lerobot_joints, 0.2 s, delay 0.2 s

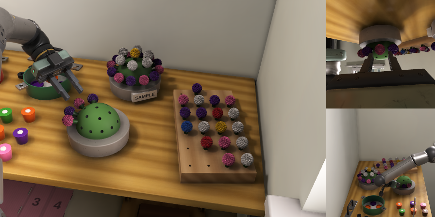R joints -23 64 -11 58 -27 103 -38, 591 47 107, -46 -71 -54, 84 -54 1, 38. Torso joints 537. Camera -218 -307 736, 78 9 -62, 14 -99 4
{"j1.pos": -22.5, "j2.pos": 64.0, "j3.pos": -10.9, "j4.pos": 57.8, "j5.pos": -26.7, "j6.pos": 103.3, "j7.pos": -38.5, "grip.pos": 34, "t1.pos": 536.8}

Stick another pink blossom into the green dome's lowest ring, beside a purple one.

{"j1.pos": -20.8, "j2.pos": 56.6, "j3.pos": -11.7, "j4.pos": 63.6, "j5.pos": -25.5, "j6.pos": 93.5, "j7.pos": -33.0, "grip.pos": 34, "t1.pos": 536.9}
